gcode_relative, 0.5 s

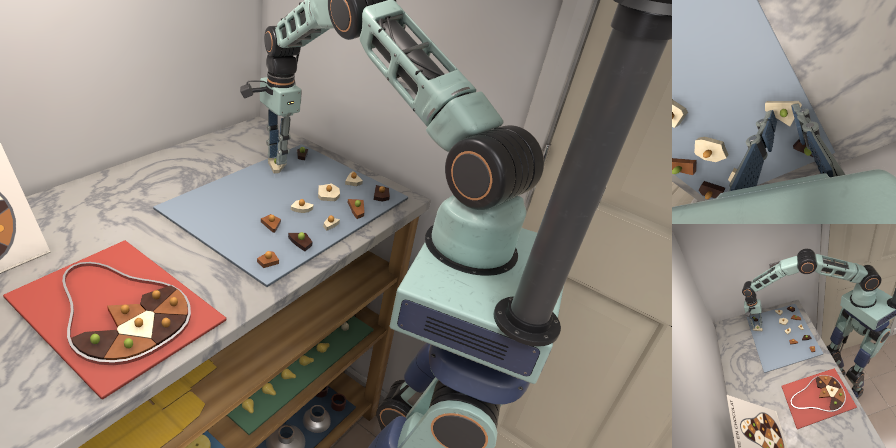R 577 -343 49, 0 0 -100, 86 -51 0, 30. Base. Camera -31 780 719, 29 -77 -56, -90 -42 10

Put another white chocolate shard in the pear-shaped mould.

G91 G1 X0.0 Y0.4 Z-6.1 A0.0 B0.0 C0.0 S0.3
